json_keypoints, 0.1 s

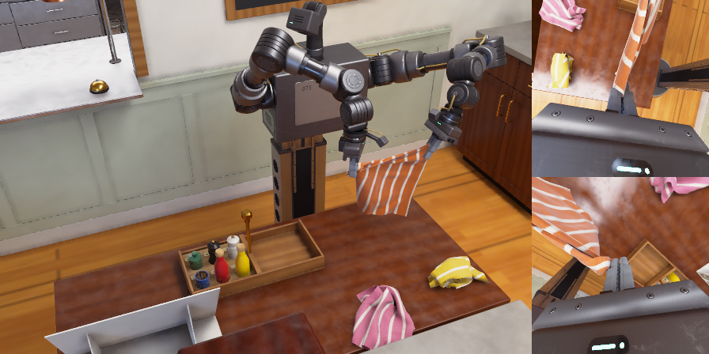R 511 -63 317, 0 0 -100, 80 -60 0, 3. L 507 193 316, 0 -47 -88, -100 -1 1, 2. Base. Camera 1743 -709 1272, -78 24 -57, 32 95 -4
{"right": {"points": [510.8, -63.6, 436.6, 502.0, -56.7, 316.6, 520.1, -70.2, 316.6]}, "left": {"points": [507.4, 248.8, 422.5, 496.2, 192.4, 316.6, 518.0, 192.6, 316.4]}, "base": [0.0, 0.0, 0.000]}

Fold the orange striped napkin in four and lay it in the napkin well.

{"right": {"points": [509.2, -64.6, 436.4, 498.9, -62.0, 316.3, 521.2, -68.3, 316.5]}, "left": {"points": [507.5, 250.3, 422.6, 495.7, 193.8, 316.8, 518.6, 194.0, 316.6]}}
